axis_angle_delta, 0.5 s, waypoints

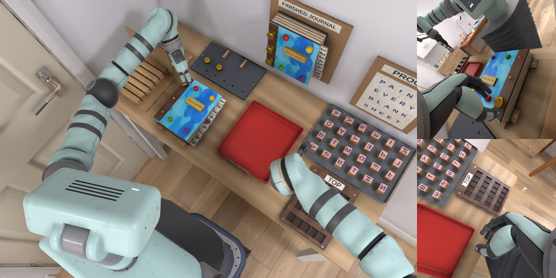R 391 -157 168, 28 65 -71, -28 -65 -70, 19, tips 12 24 104, 20 55 105, 5 56 105. L 555 276 87, 0 0 -100, 48 88 0, 32, tips 13 -17 105, 20 -61 105, 6 -62 105. Base. Camera 163 -223 1029, 24 29 -92, 54 -83 -12

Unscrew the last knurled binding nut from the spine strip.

right position: 0.0 0.1 0.0; gripper: 2.0; thumb: 0.0 0.0 0.0; index: 0.0 0.1 0.0; middle: 0.0 0.0 0.0
left position: -0.6 0.0 -0.5; rotation: -0.01 0.04 -1.00 3.2; gripper: 3.3; thumb: 0.0 0.0 0.0; index: 0.0 0.0 0.0; middle: 0.0 0.0 0.0
base: 0.0 0.0 0.0
